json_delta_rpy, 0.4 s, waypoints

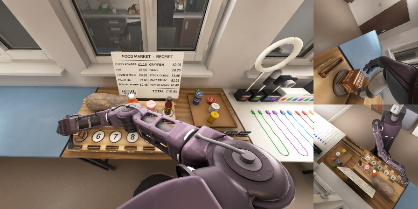R 554 249 105, 38 -11 -92, 46 89 8, 47, tips 12 9 105, 20 69 105, 5 69 105, -9 34 54, -18 34 49. Base. Head -28 51. Camera 119 -36 638, 56 -30 -77, -47 -88 0

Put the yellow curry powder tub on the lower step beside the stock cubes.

{"arm": {"position": {"x": -1.2, "y": -12.0, "z": 101.0}, "rotation": {"roll": 0.0, "pitch": 0.1, "yaw": 0.0}, "grip": 0.70, "thumb": {"thumb_x": 0.0, "thumb_y": -8.0, "thumb_z": 0.0}, "index": {"index_x": 0.0, "index_y": 8.0, "index_z": 0.0}, "middle": {"middle_x": 0.0, "middle_y": 8.0, "middle_z": 0.0}, "ring": {"ring_x": 0.0, "ring_y": 0.0, "ring_z": 2.0}, "little": {"little_x": 0.0, "little_y": 0.0, "little_z": 1.0}}, "base": {"forward": -0.1, "left": -0.1, "turn_left": 0.0}, "head": {"pan": 0.1, "tilt": 0.0}}
